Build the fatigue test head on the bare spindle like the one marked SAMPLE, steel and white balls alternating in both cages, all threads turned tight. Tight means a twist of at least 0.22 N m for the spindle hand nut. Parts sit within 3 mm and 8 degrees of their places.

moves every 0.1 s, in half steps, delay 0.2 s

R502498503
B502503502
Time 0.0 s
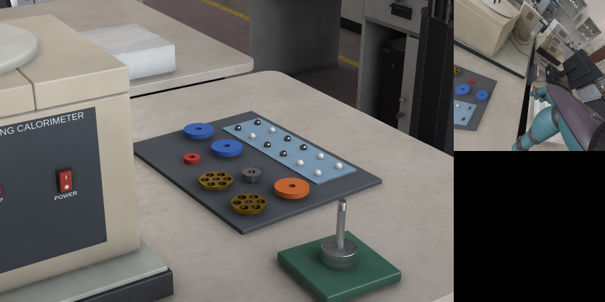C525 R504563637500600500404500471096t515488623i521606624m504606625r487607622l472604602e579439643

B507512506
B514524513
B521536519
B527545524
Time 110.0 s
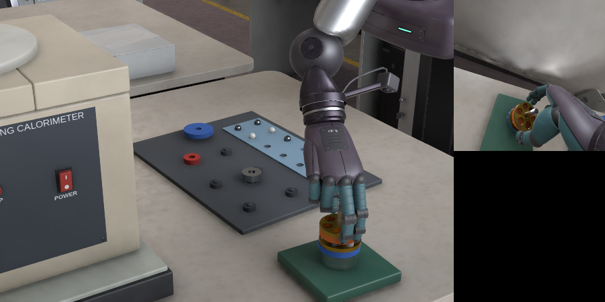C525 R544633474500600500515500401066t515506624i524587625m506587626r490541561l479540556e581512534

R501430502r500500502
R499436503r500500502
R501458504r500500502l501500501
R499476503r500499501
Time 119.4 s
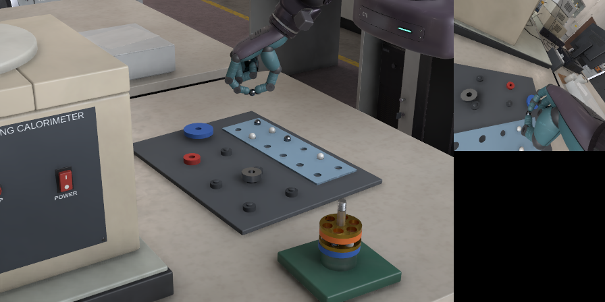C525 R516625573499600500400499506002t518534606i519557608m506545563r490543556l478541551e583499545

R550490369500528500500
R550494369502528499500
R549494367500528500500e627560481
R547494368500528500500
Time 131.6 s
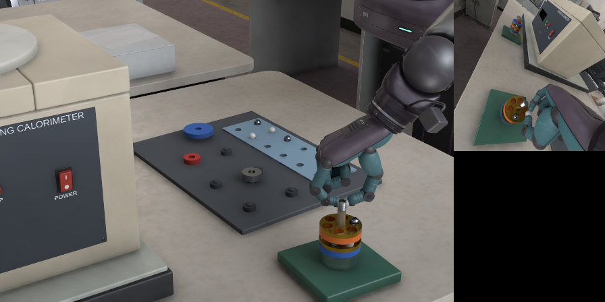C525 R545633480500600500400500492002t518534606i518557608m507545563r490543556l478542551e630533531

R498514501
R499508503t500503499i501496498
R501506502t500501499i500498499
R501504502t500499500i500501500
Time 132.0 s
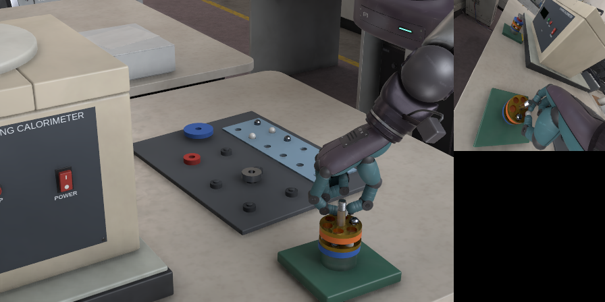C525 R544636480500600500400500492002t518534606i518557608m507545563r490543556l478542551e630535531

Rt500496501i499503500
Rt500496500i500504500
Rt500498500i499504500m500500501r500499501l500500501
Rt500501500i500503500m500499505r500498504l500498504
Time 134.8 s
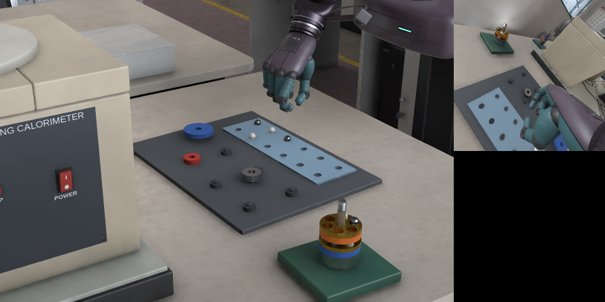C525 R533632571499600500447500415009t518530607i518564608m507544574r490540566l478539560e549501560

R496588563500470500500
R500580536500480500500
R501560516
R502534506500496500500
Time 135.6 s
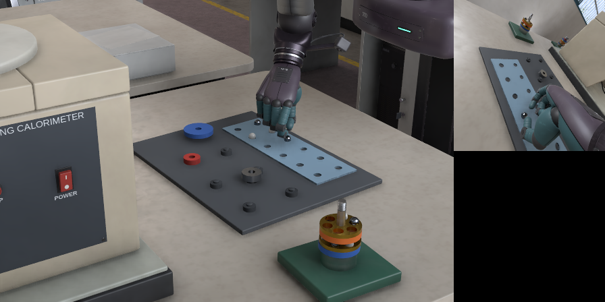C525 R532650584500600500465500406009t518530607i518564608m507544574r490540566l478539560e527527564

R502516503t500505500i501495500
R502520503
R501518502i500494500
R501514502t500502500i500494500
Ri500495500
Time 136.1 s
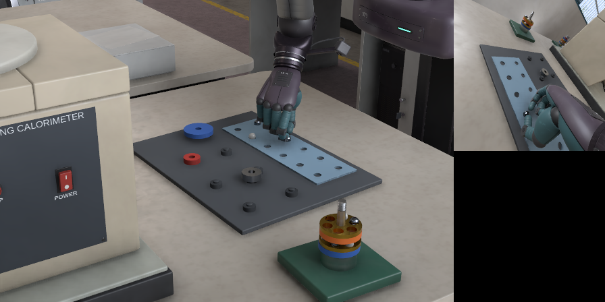C525 R532653585500600500465500406002t518534607i519559608m507544574r490540566l478539560e525530564

Rt500498499i500498499
R501502502t501502497i501497497m500500499r500500499l501500499
Rt501504497i501495496m500500497r500500497l501500497
Rt500505498
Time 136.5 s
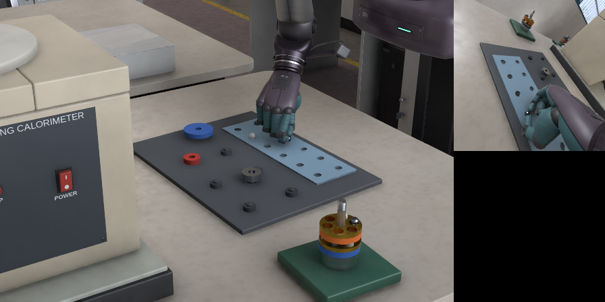C525 R532654584500600500465500406002t518533606i518557608m507544574r490540566l479539560e525531564

R503498501t500504498m500500497r500500497l501500497
R503496501m500500497r500500497l501500497
R501490502m500500497
R501484502m500500497r500500497l500500498
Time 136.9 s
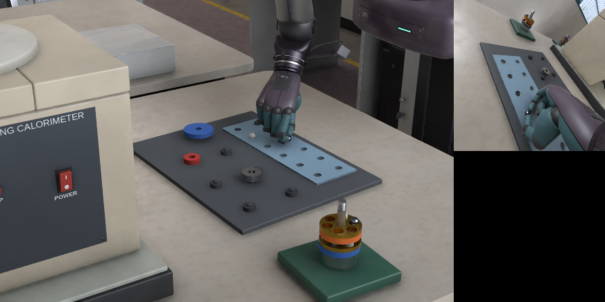C525 R532654584500600500465500406002t518534606i518557608m507544570r490540562l479539556e525531564

R501480502m500500497r500500497l500500498
R501476502
R500474500m500500497r500501497l500501498
R501474502
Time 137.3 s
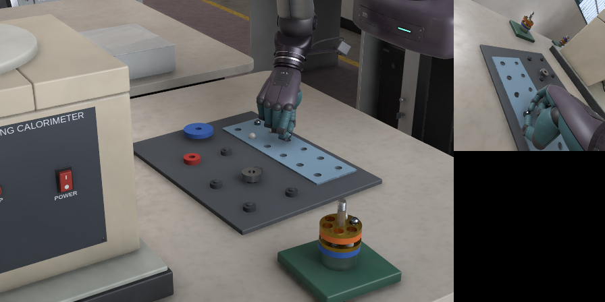C525 R532651584500600500465500406002t518534606i518557608m507544566r491540559l479539553e526528564

R501480502
Rm500501498r499501499l500501499e508492495
hold
hold
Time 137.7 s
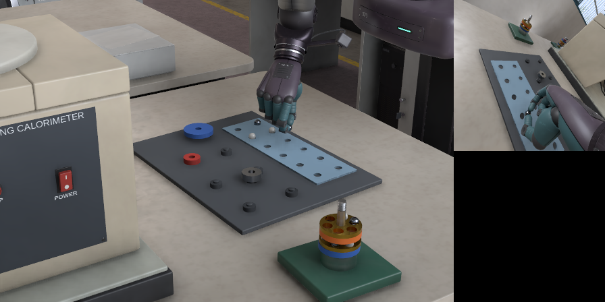C525 R532648585500600500465500406002t518534606i518557608m507544564r490541557l479540552e528524564

Rr500502499l500501500
hold
R502484499
R501460494
R502432477500502500500
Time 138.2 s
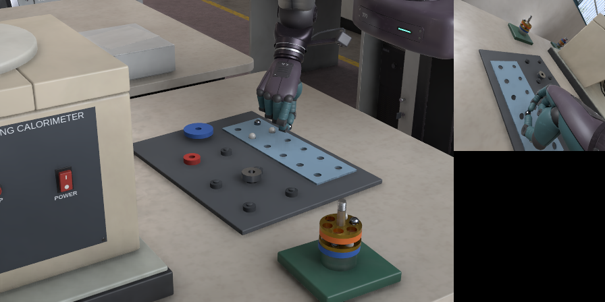C525 R532648584500600500465500406002t518534606i518557608m507545563r490543556l478542551e528524563

R504412455
R505410425500504500500
R507418402500504500500e637382479
R508434385500504500500e638402481
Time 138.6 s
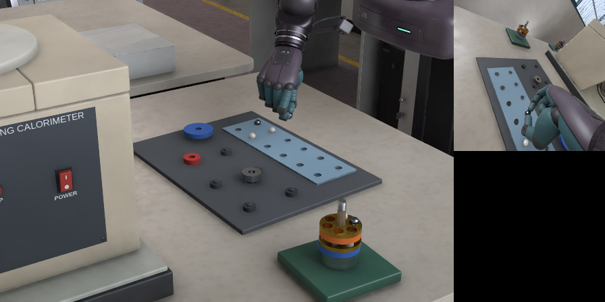C525 R532637580500600500464500407002t518534606i518557608m507545563r490543556l478542551e541508562

R508448373500504500500
R509462367500504500500
R508470366498506501500
R509478365
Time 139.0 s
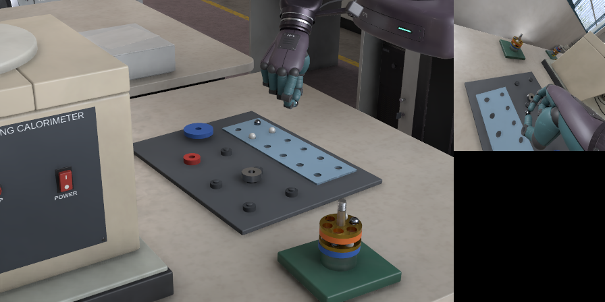C525 R533626561500600500462500407002t518534606i518557608m507545563r490543556l478542551e563493560

R509484365498504501500e567486485
R508488363500504500500e556496480
R508492363500504500500
R508492363498506501500
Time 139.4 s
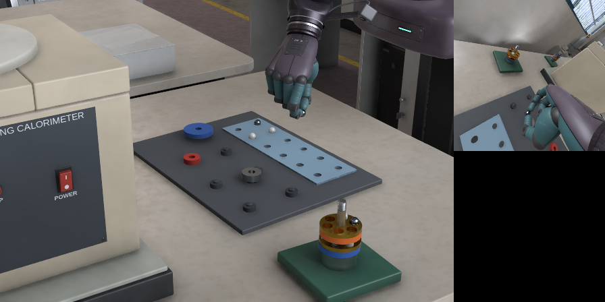C525 R535623538500600500460500408002t518534606i518557608m507545563r490543556l478542551e575490558

R508492363
R508492363498504501500
R508492363500504500500
R508494363500504500500
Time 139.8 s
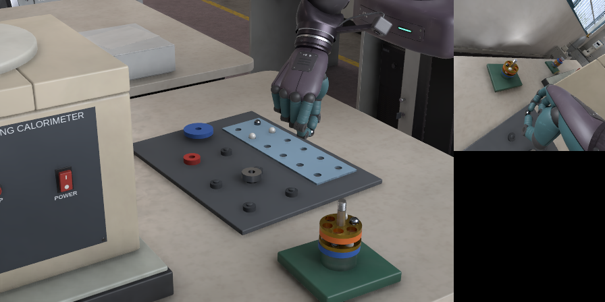C525 R536622515500600500457500410002t518534606i518557608m507545563r490543556l478542551e579491554

R508496363498504501500
R509510375498504501500
R511528392
R510546424
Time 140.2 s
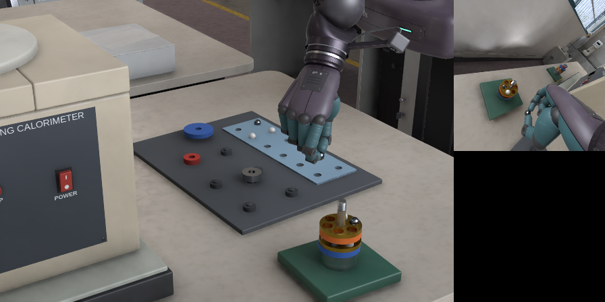C525 R537622491500600501455500411002t518534606i518557608m507545563r490543556l478542551e577495550

R509554456497502499500e524558441
R505546482e529546452
R502528496e523530470
R501510502
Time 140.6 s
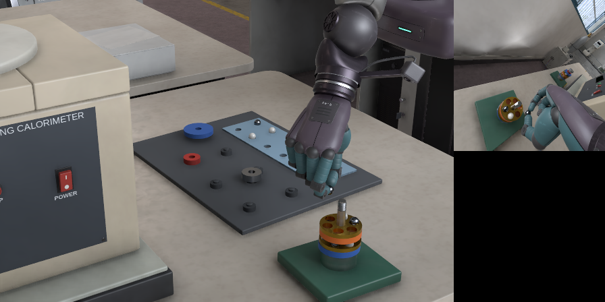C525 R538629479500600500454500411002t518534606i518557608m507545563r490543556l478542551e579504541

hold
hold
hold
hold
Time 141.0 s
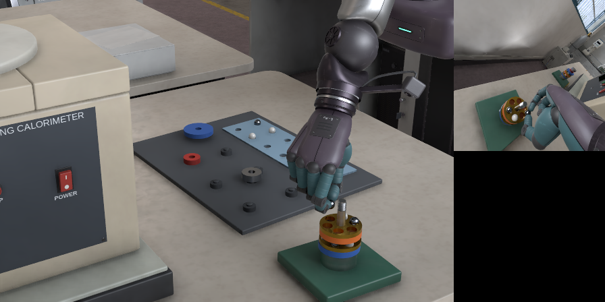C525 R539632478500600499454500411002t518534606i518557608m507545563r490543556l478542551e581506539

hold
R501498504
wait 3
R501508502
R503518501
R503524501
R502520499
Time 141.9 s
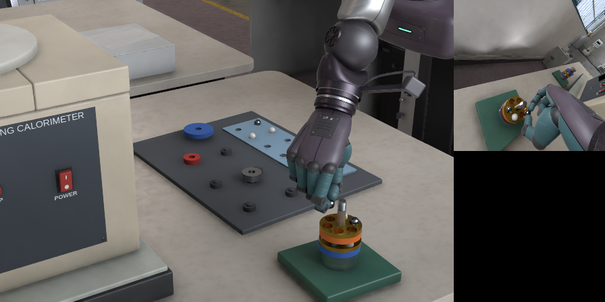C525 R539632479500600499454500411002t518534606i518557608m507545563r490543556l478542551e581507539

R502514499
R501510502t500503498i501495497
Rt500501499i500498499
R499502503t500499500i500501500
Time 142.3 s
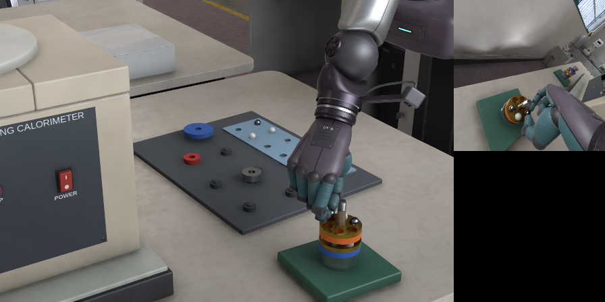C525 R539636478500600499454500411002t518534606i518557608m507545563r490543556l478542551e582509536

Rt500496501i500503500
Rt500496500i500504500
Rt500499500i500504500m500499505r500499502l501498502
Rm500498507r500498506l501498505
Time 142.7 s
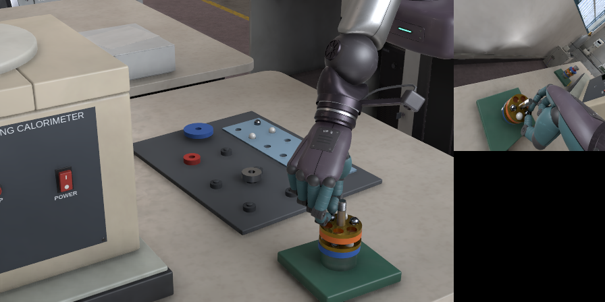C525 R539637478500600499454500411005t518532606i518559608m507545563r490543556l478542551e582510536

Rm499499508r500498504l500499504
Rm499500506r500497504l500499503
R501484504t499499500i499502500m500500504r500498504l500500502
R499458506m500500503
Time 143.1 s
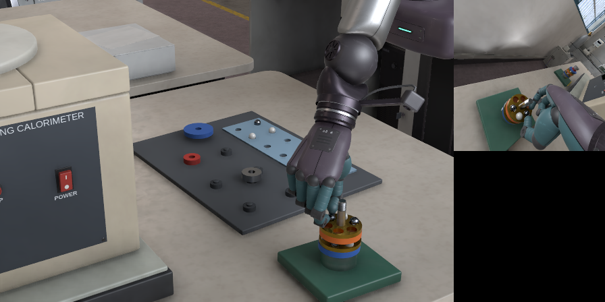C525 R539637478500600499454500411006t518531606i518562608m506543570r490541561l478540555e582510536

R495430518t500499500l500500502
R489414538t500499500r500500502
R484426570r500501501l500500502
R479452600r500501501
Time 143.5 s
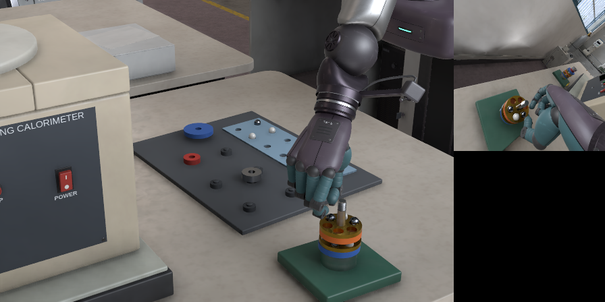C525 R538630479500600499454499411008t517530606i518564608m506543574r490539564l478539557e580502543

R476480624502500499500r500501501l501500501e497462543
R474496635l501500501
R471504638
R471506638
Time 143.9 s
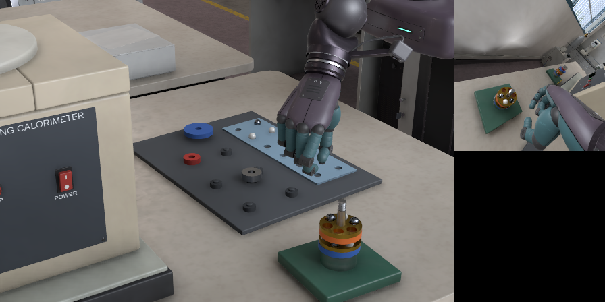C525 R535622495500600500454500411009t517530606i518564608m506543574r490540566l479539559e578494551

R471506638500498500500
R474504639e468492521
R474506639e463496520
R474506639e457500519
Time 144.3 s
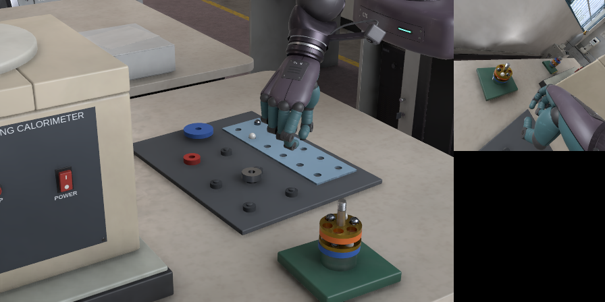C525 R530623518500600500454500411009t517530606i518564608m506543574r490540566l479539560e574492555

R471508638
R471508638
R471512638
R473516637
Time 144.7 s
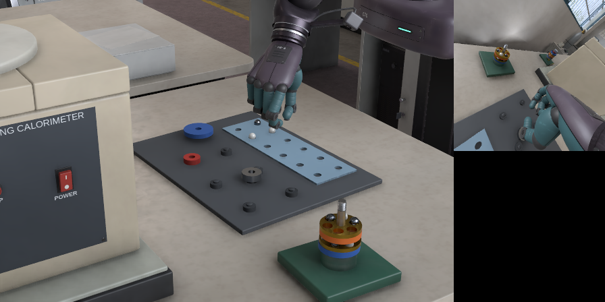C525 R525624540500600500455500411009t517530606i518564608m506543574r490540566l479539560e566492559

R475524636e412538519
R474532635e405550519
R475544629e394568521
R476558624500498500500
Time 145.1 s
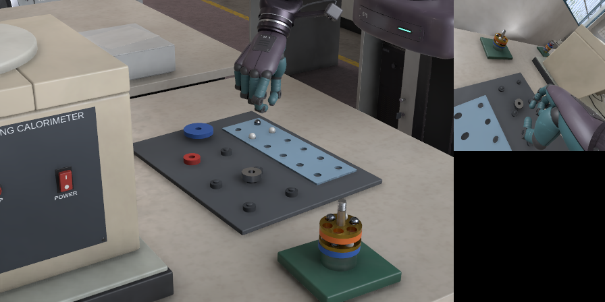C525 R520627563500600500455500411009t517530606i518564608m506543574r490540566l479539560e552497563

R479572607
R484586585
R490586557
R495578532
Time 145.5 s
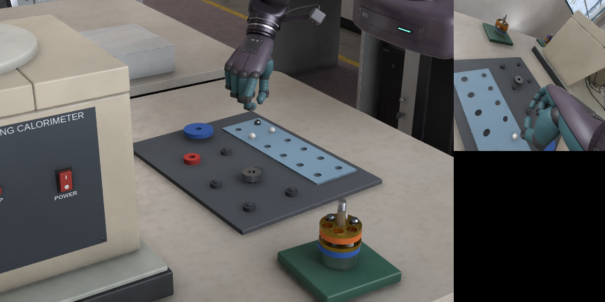C525 R516637582500600500455500410009t517530606i518564608m506543574r490540566l479539560e533512568

R500556514
hold
R501512502
hold
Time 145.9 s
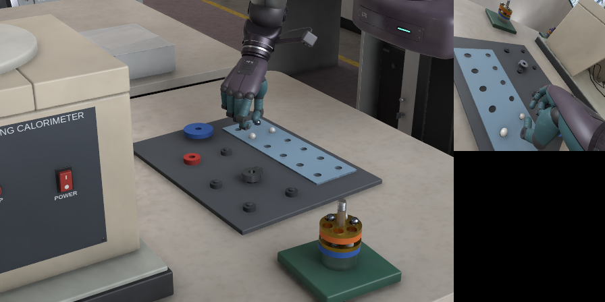C525 R515649588500600500456500410009t517530606i518564608m506543574r490540566l479539560e525523570

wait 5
R502498499
hold
hold
R503508501
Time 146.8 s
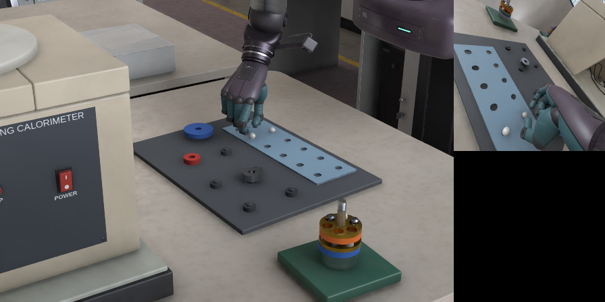C525 R515650588500600500456500410009t517530606i518564608m506543574r490540566l479539560e525523570

R503516501t500505500i501495500
R503522501
R500520500i501495500e493524493
R501514502i500495500
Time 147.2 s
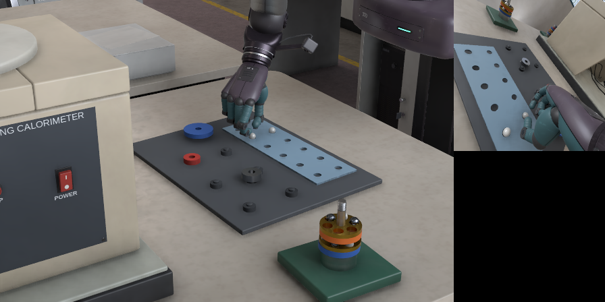C525 R515652587500600500456500410006t517532606i518562608m506543574r490540566l479539560e524525570

R501508502t500501500i500495500
Rt500497500i500499500
R501502502t501500499i501498498r500500499l500500499
Rt501503498i501496497m500500497r500500497l500500497
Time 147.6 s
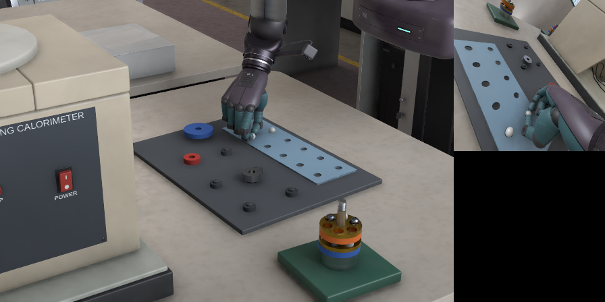C525 R515654587500600500456500410002t517534607i518558609m506543574r490540566l479539560e523528569

R501500502t501506497i501495497
R501498502m500500497r500500497
R501494502t500506497i501493497m500500497r500500497l501501498
R501490502m500500497r500500497l501501498
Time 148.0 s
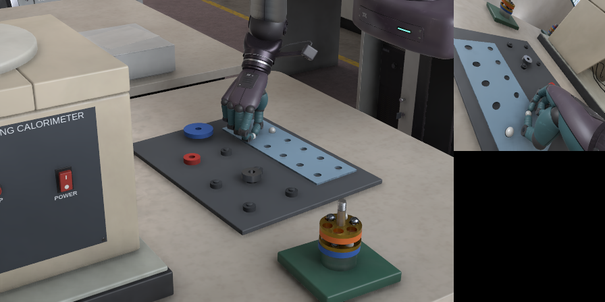C525 R515654587500600500456500410002t518533606i519557608m506543571r490540563l479539557e523528569

R501484502m500500497r500500497l501501498
R501480502m500500497r500500497l500500498
R501476502
R500474500m500500497r500501497l500500498
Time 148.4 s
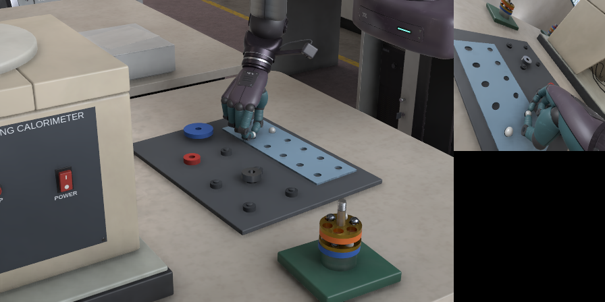C525 R515652588500600500455500410002t518533606i519557608m506543567r490540560l479540554e524526569

R503474501
R501480502
Rm500501498r499501499l500501499
hold
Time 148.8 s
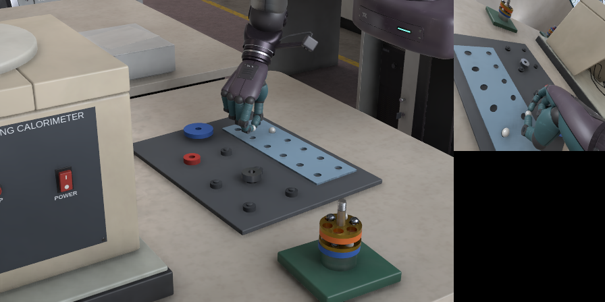C525 R515649587500600500456500410002t518533606i518557608m506543565r491541557l479540552e526522569

R500498500
Rm500501499r500501499l500501499
hold
R502484499500498500500
R503458493500494500500
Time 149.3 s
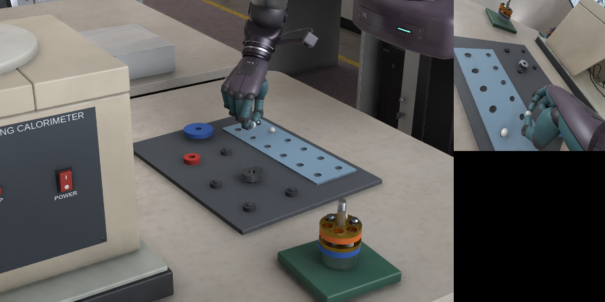C525 R515648587500600500456500410003t518533606i518557608m506545563r490542556l478542551e526521569

R506430477500486500500
R511412452500478500500
R517410427500472500500e595408469
R520420403500470500500
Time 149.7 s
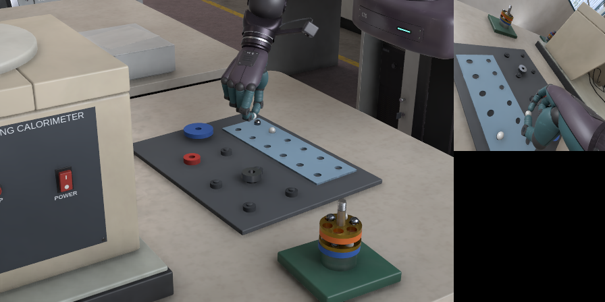C525 R516639584500600500461500408003t518533606i518557608m506545562r490542556l478542551e533512568

R524436386500468500500
R525450374500468500500
R524462369500466500500
R525472366500466500500
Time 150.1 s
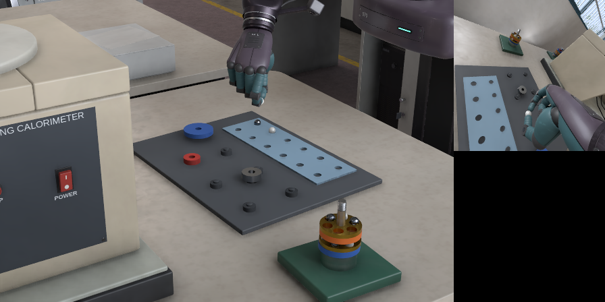C525 R519627566500600500478500402003t518533606i518557608m506545562r490542556l478542551e550499563

R525480366500466500500e563486468
R526486365498468501500e553496465
R526490365498468501500e547504462
R527492363497468499500
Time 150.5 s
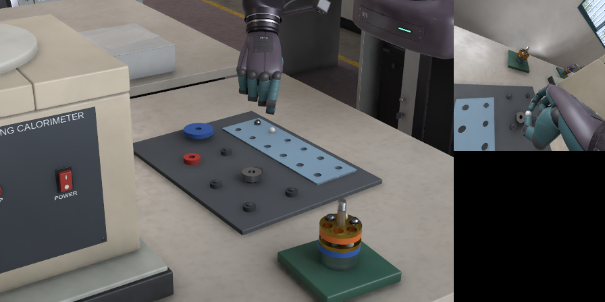C525 R523623544500600501498501400003t518533606i518557608m506545562r490542556l478542551e561495558

R525494364499468498500
R528494364500468500500
R526494365500468500500
R526494365498466501500
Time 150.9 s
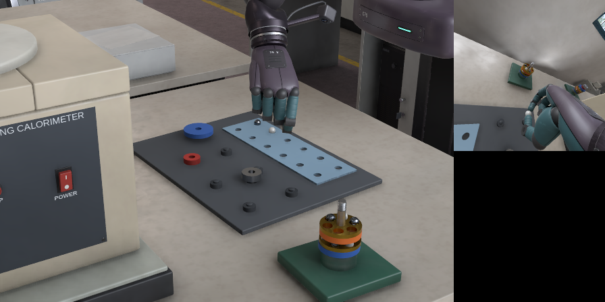C525 R527622521500600500516500401003t518533606i518557608m506545562r490542556l478542551e567497552

R526494365498466501500
R526494365498466501500
R526494365498468501500
R526496365499468498500
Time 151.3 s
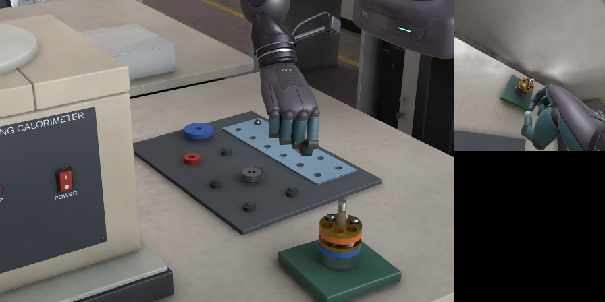C525 R531622498500600501535501406003t518533606i518557608m506545562r490542556l478542551e570503545

R527510377499472498500
R524530398500476500500
R522548431498484501500
R516556463
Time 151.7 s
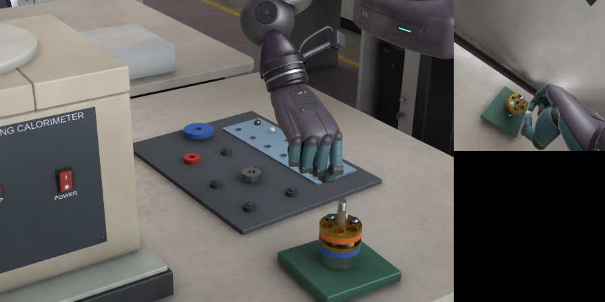C525 R536623477500600501550501414003t518533606i518557608m506545562r490542556l478542551e571513537

R511546488
R504528499
hold
hold
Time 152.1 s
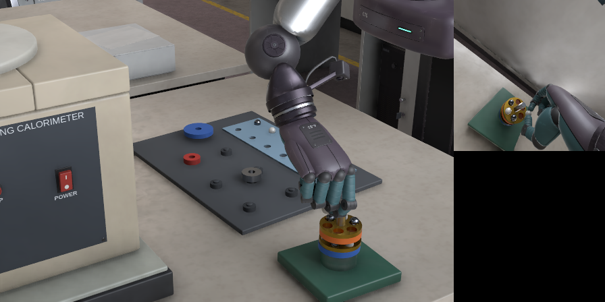C525 R538631472500600500554500416003t518533606i518557608m506545562r490542556l478542551e570519533

hold
hold
R501498502500498500500
R501500502
R502506503
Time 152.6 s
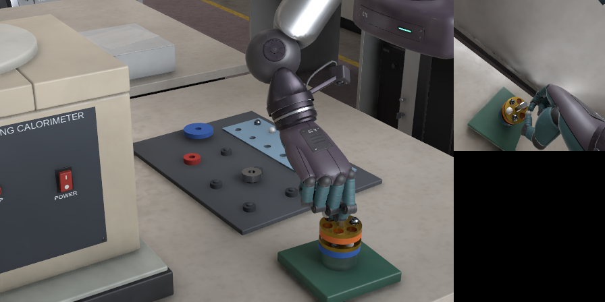C525 R538632472500600500554500416003t518533606i518557608m506545562r490542556l478542551e570520533

R503516505
R503520505
R503518505t499505497r500501500
R502512503
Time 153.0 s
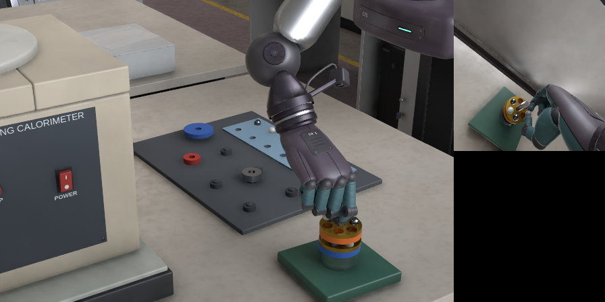C525 R538634472500600500554500416003t518533606i518557608m506545562r490542556l478542551e570521533

R502508503t499504498i501494497
R501506502t500501499i500498499r500499500
Rt501499500i500501500
Rt501496501i500503500
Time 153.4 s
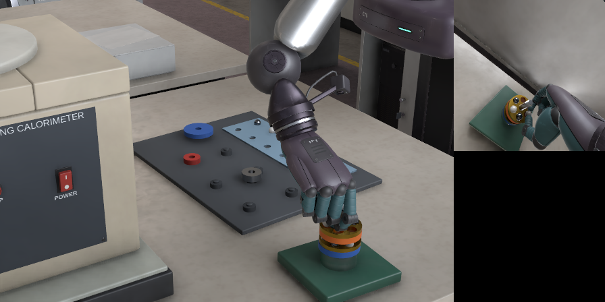C525 R538636472500600500554500416003t517534607i518557608m506545562r490543556l478542551e569522532

Rt501496500i500504500
Rt500498500i499505500m500499502r500500502l500499501
Rt500501500m500499507r500499504l500498504
Rt500501500m500498507r500497504l501498506
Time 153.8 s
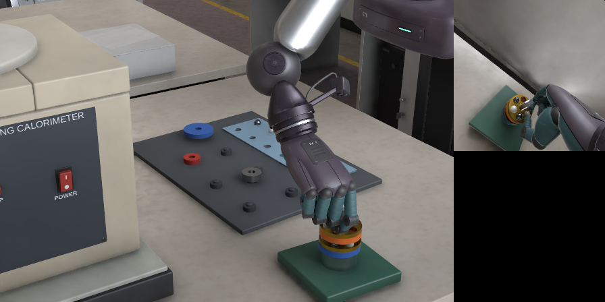C525 R538636472500600500554500416008t518530607i518561608m506545563r490542556l478542551e569523532

Rm500499507r500499506l500499503
Ri500499499m500500505l500500502
Rm500500504l500500502
R501498504r500500502
